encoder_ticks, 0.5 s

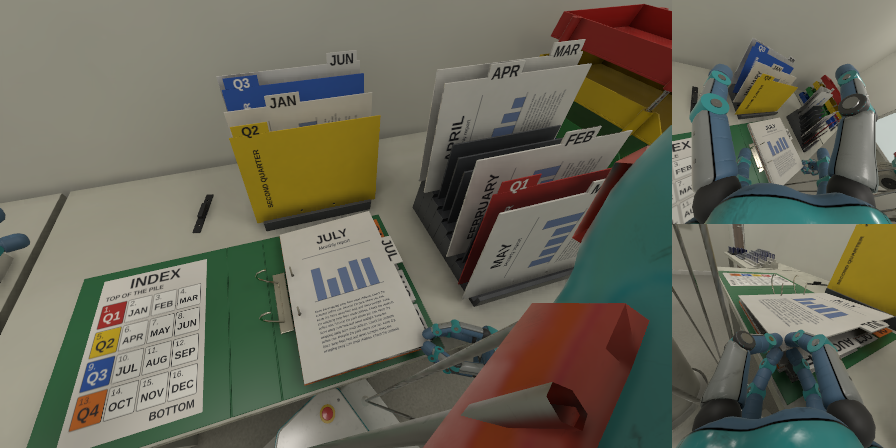R joints -31 5 5 50 133 -75 -31, 120 -235 765, 82 56 -11, 40 -69 -60, 11, tips 0 -12 121, 10 0 123, 0 12 122, -10 0 122. L joints 23 43 -41 101 -63 30 -72, 450 90 1075, 31 -93 -18, 6 -17 98, 126, tips 0 73 123, 73 0 123, 0 -73 123, -73 0 123. Torso joints 628. Base. Head -40 52. Camera 133 -48 1215, 47 -40 -79, -64 -77 0
1697,2101,2100,2618,3557,1191,1692,11,0,-12,121,10,0,123,0,12,122,-10,0,122,2309,2539,1585,3201,1330,2387,1227,126,0,73,123,73,0,123,0,-73,123,-73,0,123,628,0,0,2048,1593,2639

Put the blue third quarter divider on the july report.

1549,2136,2043,2919,3498,1322,1744,18,0,-15,123,16,0,123,0,15,123,-16,0,123,2309,2539,1585,3202,1330,2386,1229,126,0,73,123,73,0,123,0,-73,123,-73,0,123,627,0,0,2048,1593,2639
